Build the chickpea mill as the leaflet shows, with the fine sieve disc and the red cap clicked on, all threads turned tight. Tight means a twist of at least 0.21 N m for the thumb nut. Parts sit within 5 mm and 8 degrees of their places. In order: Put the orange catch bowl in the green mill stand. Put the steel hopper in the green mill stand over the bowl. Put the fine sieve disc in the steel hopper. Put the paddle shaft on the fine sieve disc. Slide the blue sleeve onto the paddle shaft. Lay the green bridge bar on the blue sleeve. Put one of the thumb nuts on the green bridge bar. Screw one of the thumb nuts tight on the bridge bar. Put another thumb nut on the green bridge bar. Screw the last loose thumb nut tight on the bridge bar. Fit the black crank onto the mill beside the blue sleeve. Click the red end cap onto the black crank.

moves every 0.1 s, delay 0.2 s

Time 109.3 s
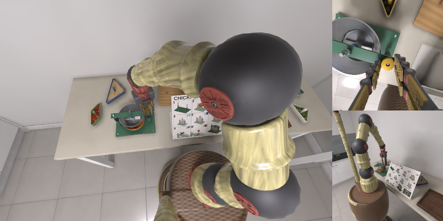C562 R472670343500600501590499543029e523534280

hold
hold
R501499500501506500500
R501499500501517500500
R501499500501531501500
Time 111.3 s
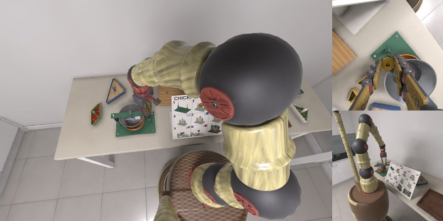C562 R473670343500600501436501423028e523534280

R501498498500556500500
R501498498500556501500
R501498498500556501500
R501498499500555501500
R501498499500555501500
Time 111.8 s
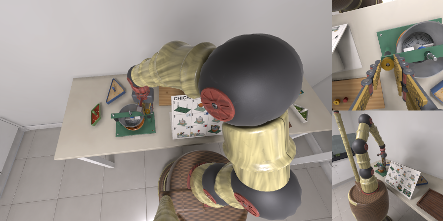C562 R473671343500600501401500516028e523534280

R501498499500556501500
R501498499500556501500
R501498499501556501500
R501498499501556501500
R501498499501555501500
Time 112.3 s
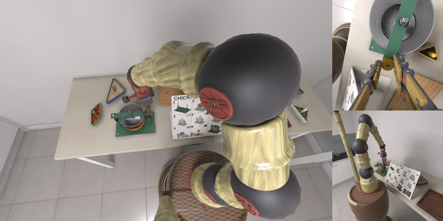C562 R473671343501600500463500593028e523534280

R501498499501549501500
R501498499501539500500
R501498499501525500500
hold
R501497499501502500500
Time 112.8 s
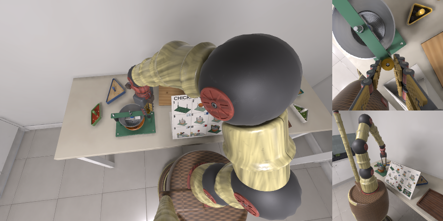C562 R473671343500600501552500585028e523534280

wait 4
R501496500
hold
hold
R501496500501500500510
R501496500501500500507
hold
hold
